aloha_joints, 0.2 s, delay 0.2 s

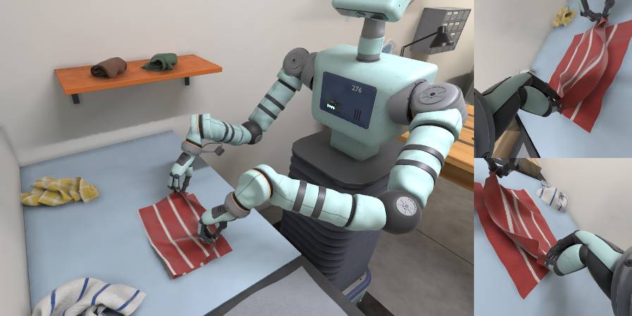R joints 39 12 -5 93 45 -98 33, 590 -158 861, 3 1 -100, 96 27 3, 0, tips 14 35 102, 18 48 104, 4 49 104. L joints 61 31 -48 81 62 -71 45, 607 57 861, 3 -2 -100, -88 48 -4, 0, tips 13 -35 103, 17 -46 105, 3 -45 104. Torso joints 235. Base. Camera 854 492 1414, -49 -69 -53, -82 56 3
[1.058, 0.538, -0.835, 1.414, 1.086, -1.242, 0.788, 0.00, 0.013, -0.035, 0.103, 0.017, -0.046, 0.105, 0.003, -0.045, 0.104, 0.679, 0.211, -0.094, 1.616, 0.788, -1.703, 0.569, 0.01, 0.014, 0.035, 0.102, 0.018, 0.048, 0.104, 0.004, 0.049, 0.104, 0.235, 0.000, 0.000, 0.000]

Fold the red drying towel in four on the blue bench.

[1.058, 0.535, -0.838, 1.409, 1.085, -1.246, 0.791, 0.00, 0.014, -0.042, 0.100, 0.017, -0.040, 0.102, 0.003, -0.043, 0.103, 0.677, 0.212, -0.096, 1.613, 0.786, -1.700, 0.566, 0.00, 0.014, 0.038, 0.101, 0.018, 0.045, 0.103, 0.004, 0.048, 0.104, 0.235, 0.000, 0.000, 0.000]
